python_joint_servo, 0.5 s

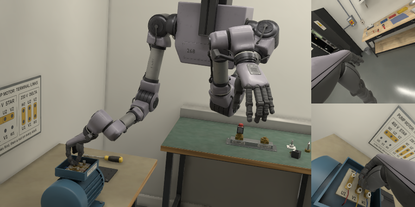R joints -2 7 85 -30 -81 90, 388 -422 213, 1 0 -100, 9 -100 0, 0, tips 15 40 124, 21 55 126, 5 55 125, -12 43 56, -28 40 51. L joints 42 -13 102 -36 -110 20, 564 263 599, 0 0 -100, -80 -61 0, 96, tips 15 12 123, 26 -105 124, 5 -106 125, -16 -106 122, -40 -102 103. Torso joints 719. Base. Camera 1638 436 883, -89 -37 -26, -40 91 7
right.servo_j([-0.042, 0.119, 1.489, -0.528, -1.410, 1.573])
right.gripper.move(0.000)
right.move_thumb(0.015, 0.040, 0.124)
right.move_index(0.021, 0.055, 0.126)
right.move_middle(0.005, 0.055, 0.125)
right.move_ring(-0.012, 0.043, 0.056)
right.move_little(-0.028, 0.040, 0.051)
left.servo_j([0.727, -0.224, 1.780, -0.635, -1.913, 0.352])
left.gripper.move(0.096)
left.move_thumb(0.015, 0.012, 0.123)
left.move_index(0.026, -0.105, 0.124)
left.move_middle(0.005, -0.106, 0.125)
left.move_ring(-0.016, -0.106, 0.122)
left.move_little(-0.040, -0.102, 0.103)
torso.move(0.719)
base.move(0.000, 0.000, 0.000)

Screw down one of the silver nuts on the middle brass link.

right.servo_j([0.228, 0.126, 1.188, -0.375, -1.839, 2.238])
right.move_thumb(0.016, 0.045, 0.122)
right.move_index(0.021, 0.053, 0.124)
right.move_middle(0.005, 0.053, 0.124)
right.move_little(-0.027, 0.039, 0.052)
left.servo_j([0.727, -0.224, 1.780, -0.635, -1.915, 0.352])
